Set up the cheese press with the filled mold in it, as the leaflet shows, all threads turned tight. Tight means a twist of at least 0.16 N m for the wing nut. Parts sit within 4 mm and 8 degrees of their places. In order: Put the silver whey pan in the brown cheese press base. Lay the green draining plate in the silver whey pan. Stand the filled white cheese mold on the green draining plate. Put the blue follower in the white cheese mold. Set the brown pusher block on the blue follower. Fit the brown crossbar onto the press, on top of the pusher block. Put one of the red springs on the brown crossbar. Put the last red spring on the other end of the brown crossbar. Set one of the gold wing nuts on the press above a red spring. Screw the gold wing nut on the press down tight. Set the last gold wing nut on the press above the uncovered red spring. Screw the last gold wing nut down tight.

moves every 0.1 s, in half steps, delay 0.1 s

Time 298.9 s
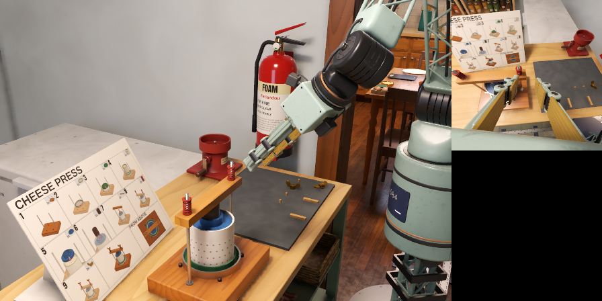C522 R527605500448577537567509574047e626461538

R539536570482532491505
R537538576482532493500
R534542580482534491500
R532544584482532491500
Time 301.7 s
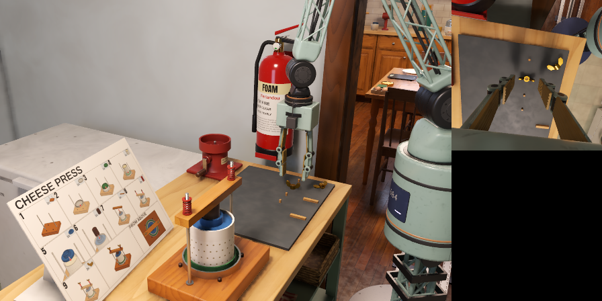C522 R561658599500600500588500453067e595461601

R500534500
R500534500
R500526500
R500516500
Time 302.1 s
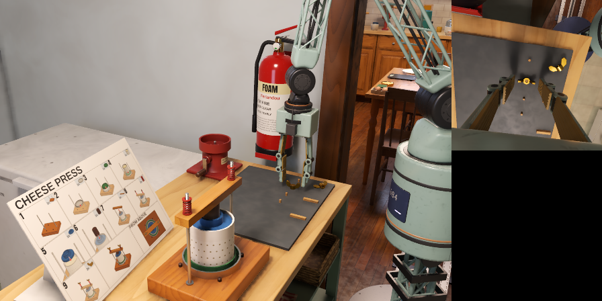C522 R562665599500600500588500453067e588465601

R500506500
hold
hold
R502500500500500500460
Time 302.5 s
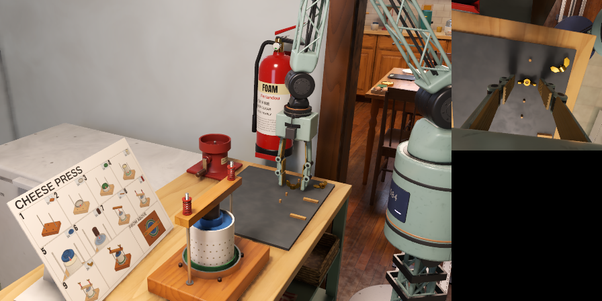C522 R561667599500600500588500453067e586467601

R500500500500500500460
R500500500500500500460
R500500500500500500460
R500500500500500500460
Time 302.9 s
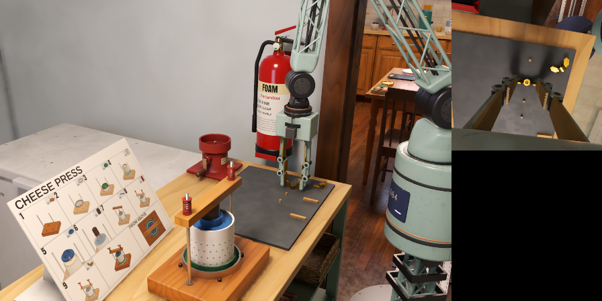C522 R561667599500600500588500453051e586467601

R500500500500500500490
R500500500500500500490
R500500500500500500490
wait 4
R500492500
R500482496500498500500
R497466484500494500500
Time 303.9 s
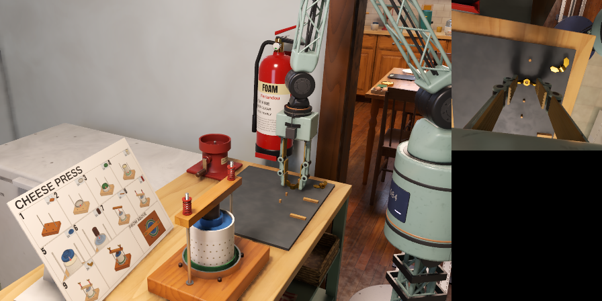C522 R561666599500600500588500453050e587466601

R491450470500488500500
R490436452500478500500
R485430439500470500500
R481432427498468500500
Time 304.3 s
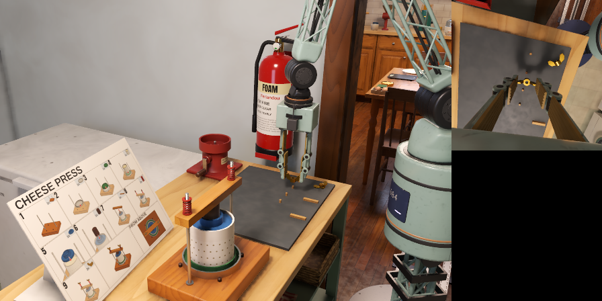C522 R560656593500600501592501462050e598459596

R475436423498468498500
R474440421496468498500
R470442417496466500500
R468446416496466500500
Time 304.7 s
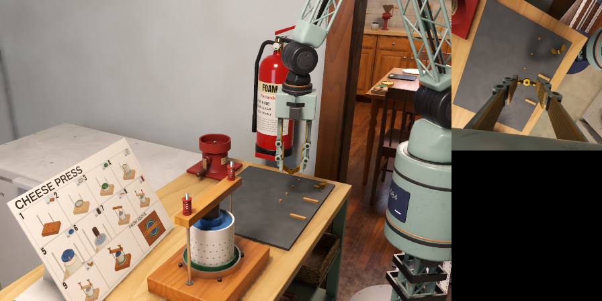C522 R555641577500600502599500485050e611453588

R466450414496468500500
R466450416496468500500
R464450414496466500500
R464452414496468500500
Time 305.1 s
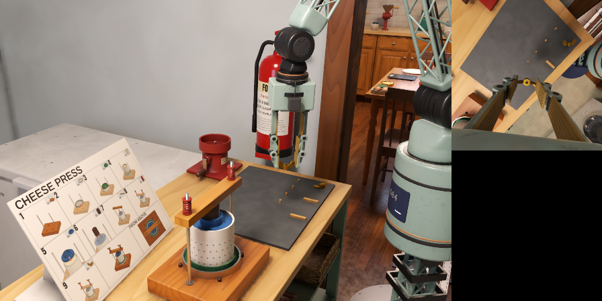C522 R548629558500600502599500511050e616451582

R462454412496468500500
R462454412496468500500
R462454414496468500500
R460456414496468500500
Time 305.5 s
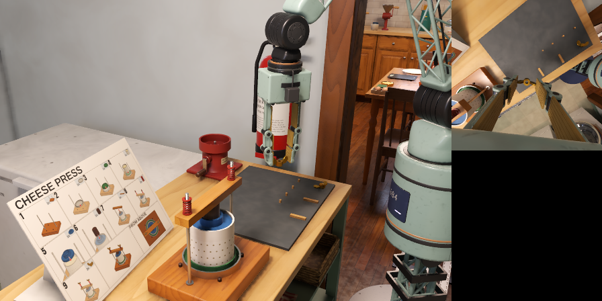C522 R540618539500600502594499535050e617452575

R460456414496468500500
R458460414496470500500
R456462414496470502500
R452464414496470502500
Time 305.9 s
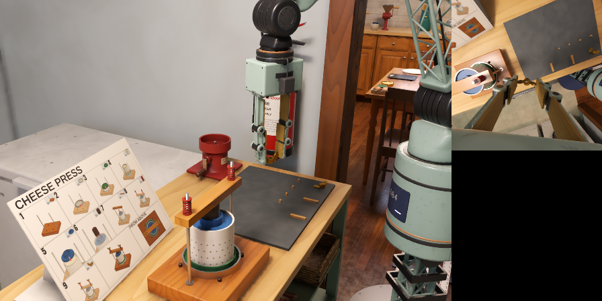C522 R532608521501600501583499556050e615455567

R450468414498472500500
R446472413498474500500
R444476413496476502500
R440478415496476502500
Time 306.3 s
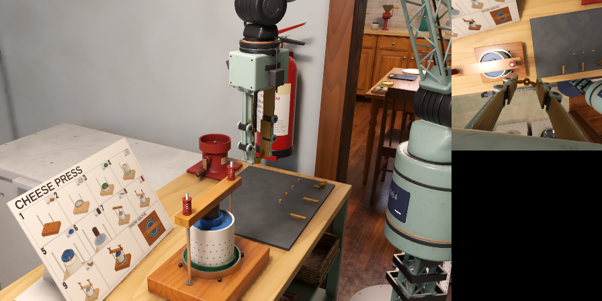C522 R521600502501600502569498573050e608461558

R436484417496478502500
R432490419496482502500
R430496421496486504500
R427502423496488504500
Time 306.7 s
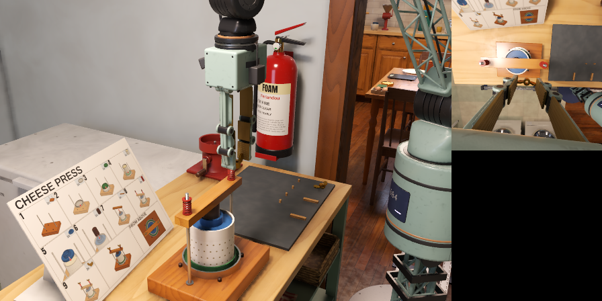C522 R508596484502600502556498583050e598472547

R425508427498490504500
R423514432498492502500
R429518441
R446518459
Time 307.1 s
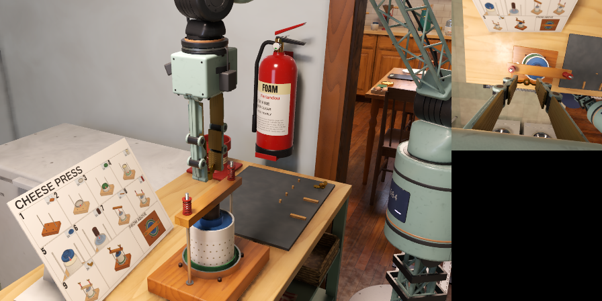C522 R493596468502600502549498587050e585488535

R467512476496500504500
R482506489
R490504496
R496504498
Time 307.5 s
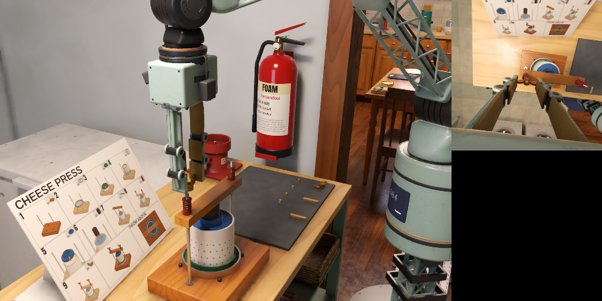C522 R484598461501600501549499587050e578497530

hold
hold
hold
R498502500
R498506500
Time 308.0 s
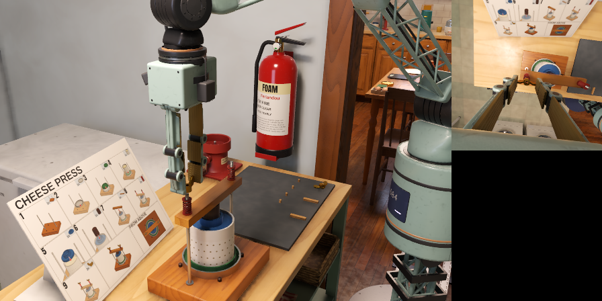C522 R484599461500600500549500587050e578497530

R498512500
R500514500502500502500
R500512500
R500508500
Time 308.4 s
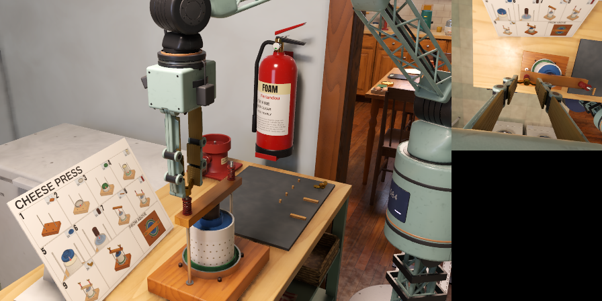C522 R484601461500600501549499587050e578498530

R500504500
R500502500498500500500
hold
hold
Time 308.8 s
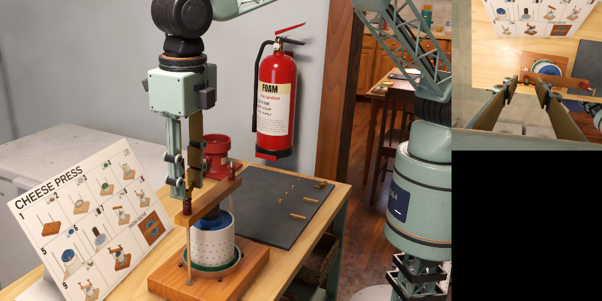C522 R484602461500600501549499587050e578498529

R500500498498534500500
R500500500498568502500
R500500500498578502500
R500500498498578502500
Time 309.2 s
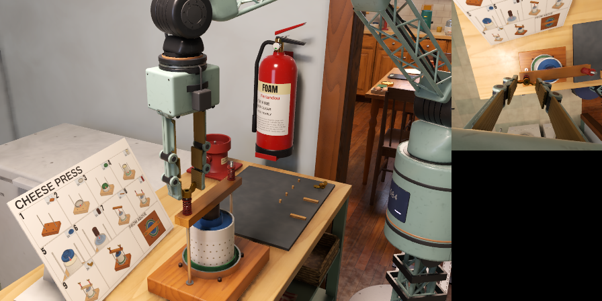C522 R484602461500600501575499566050e578498529

R500500498498578502510
R500502498498556502500
R500500500498524502500
hold
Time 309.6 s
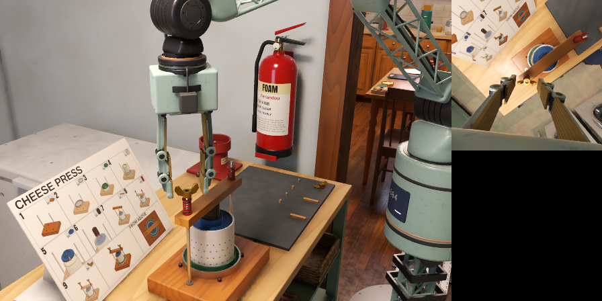C522 R484602461500600501597500524060e577498529

hold
R498500510
R493500526
R490498538500500500500
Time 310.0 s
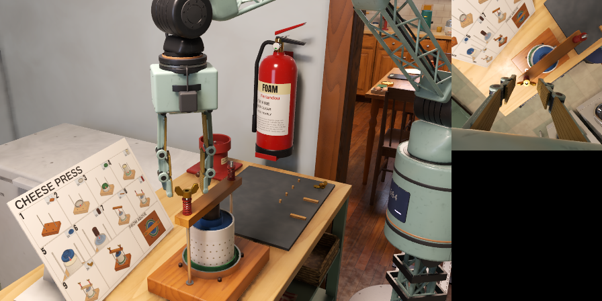C522 R483602462500600501597500524060e578497530

R490496540
R495496528
R497498512
hold
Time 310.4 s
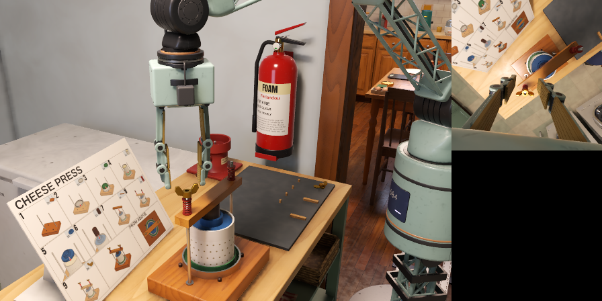C522 R482601470500600500597500524060e578494535

R500502500502500500460
R500500500502500500460
R500500500500500500460
R500500500500500500460
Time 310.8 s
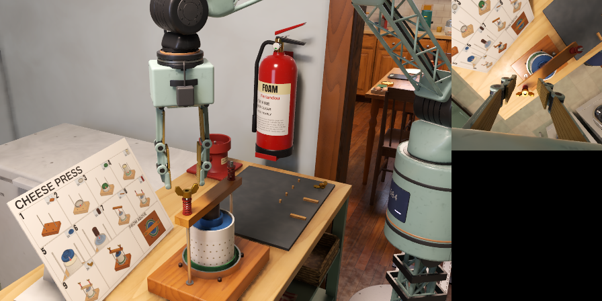C522 R482601469500600501597500524053e578495534

R500500500500500500460
R500500500500500500468
hold
hold
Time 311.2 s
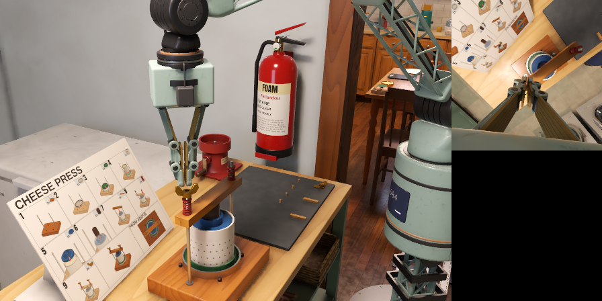C522 R482601470500600501597500524000e578495535

hold
hold
R524500499
R548502494498500500500
R557498475
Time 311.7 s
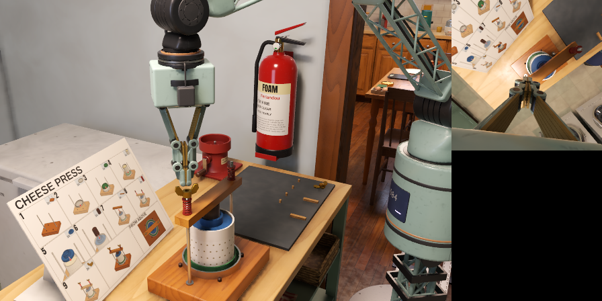C522 R483602470500600501597500524000e579493535

R544498452
R521502435
R497500432
R471502443
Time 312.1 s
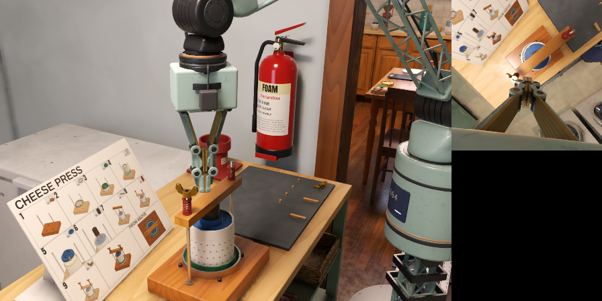C522 R493601460499600500597501524000e584490531

R450504458
R439504483
R436504507
R442502535
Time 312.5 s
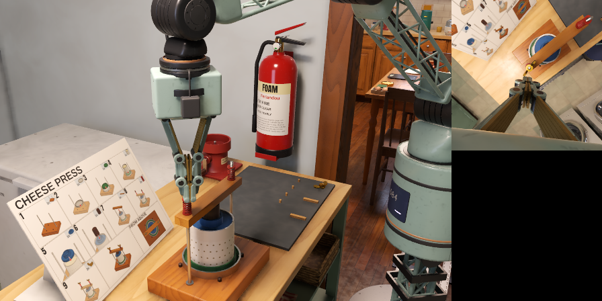C522 R484602451500600501597500524000e576504523

R455502554
R479498567
R501498568
R527498559
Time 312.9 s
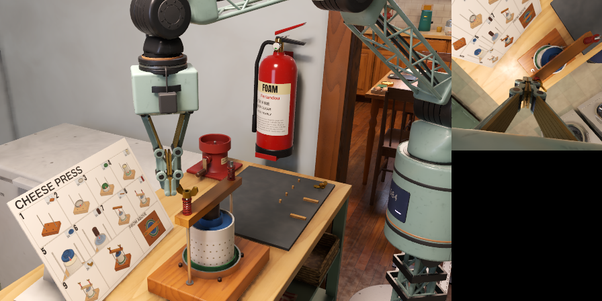C522 R475602461501600500597500524000e571506529

R546500544
R561498519
R562498493
R554498464
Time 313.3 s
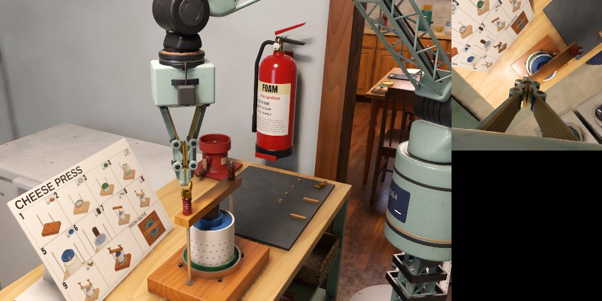C522 R484602471499600499597501524000e580491537

R541500446
R521500433
R497502432
R471502443
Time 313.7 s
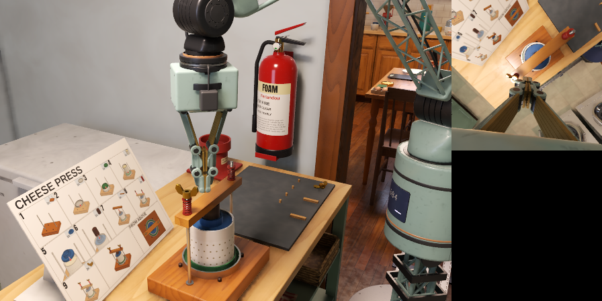C522 R493602461499600500597501524000e585490531

R452504458
R439504481
R434504505
R440502533
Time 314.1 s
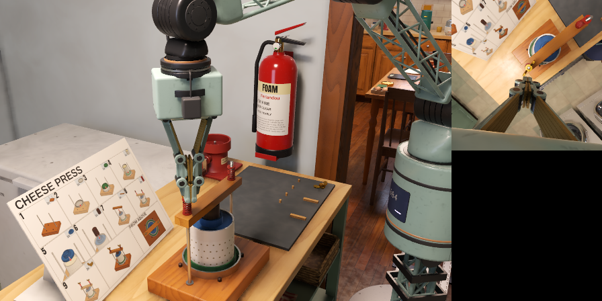C522 R484602451500600501597500524000e576504523

R455502554
R477498565
R499498570
R527498559
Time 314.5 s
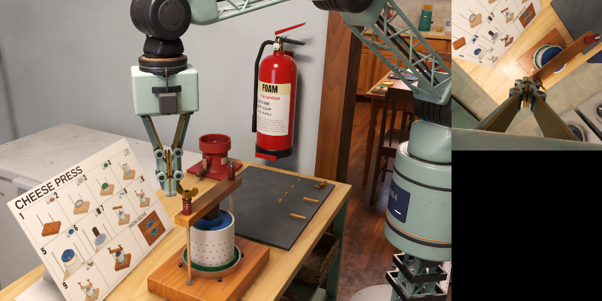C522 R475602461501600500597500524000e571506529

R546500544
R559498519
R562498497
R555500468
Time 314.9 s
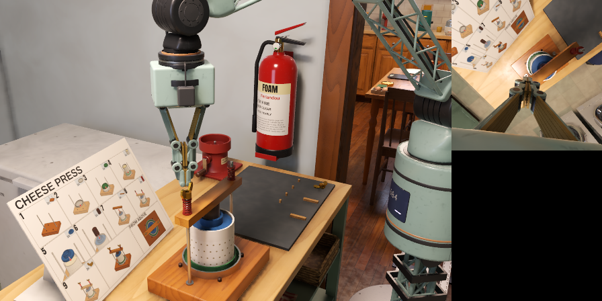C522 R484602471499600499597501524000e579492536

R542500448
R519500435
R499500432
R473502441
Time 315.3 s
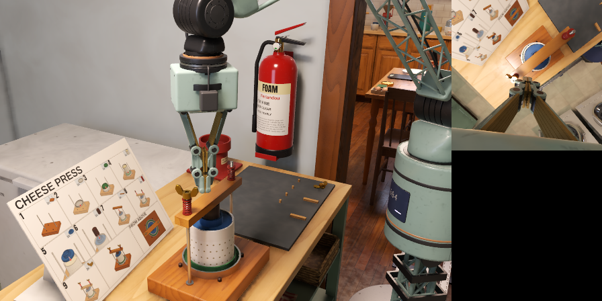C522 R493602461499600500597501524000e585490531

R454504456
R439504479
R434504503
R441502531
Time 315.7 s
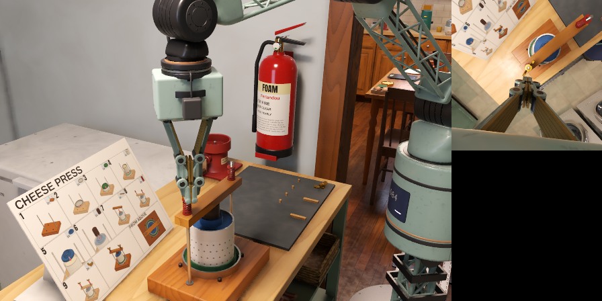C522 R485602451500600501597500524000e577504523

R453502554
R475498567
R497498570
R525498559
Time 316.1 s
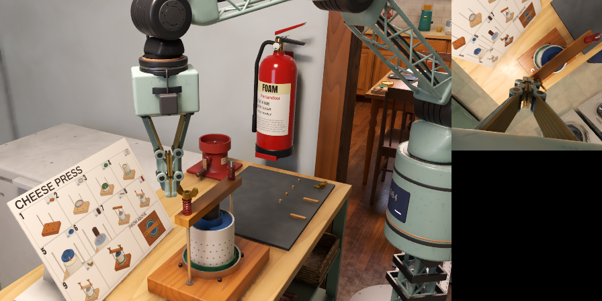C522 R475603461500600500597500524000e571506528

R544500546
R559498523
R562498497
R555500468
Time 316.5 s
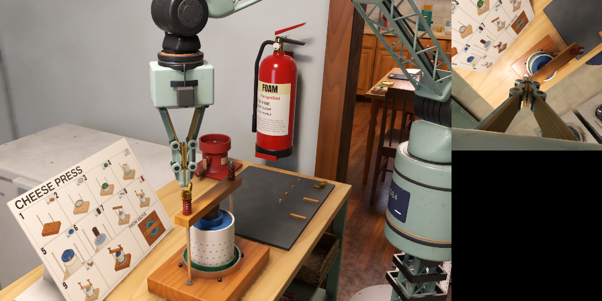C522 R483603471499600499597501524000e579492536

R542500450
R521500435
R501500432
R475502439
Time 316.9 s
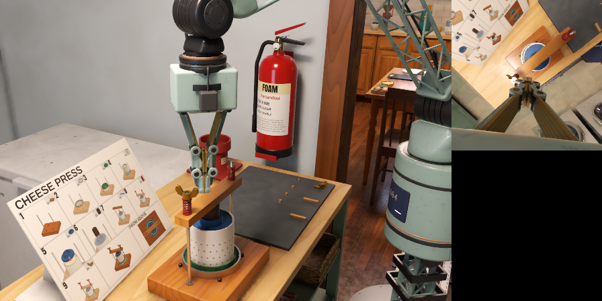C522 R493602461499600500597501524000e584490531

R454504454
R439504479
R436504503
R441502529
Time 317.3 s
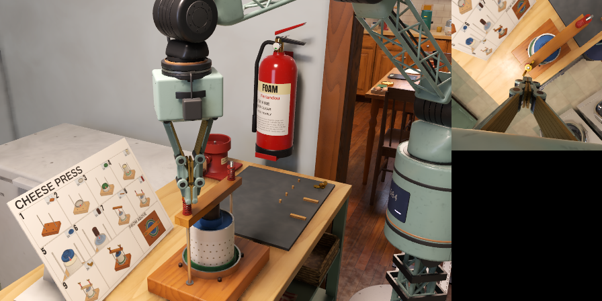C522 R485602451500600501597500524000e577504523

R452502550
R473500565
R495498570
R516498553
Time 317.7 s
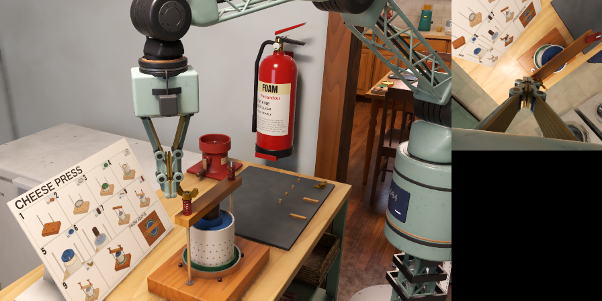C522 R475603460500600500597500524000e571506528

R523500531
R516500509
R504496496
R498488494
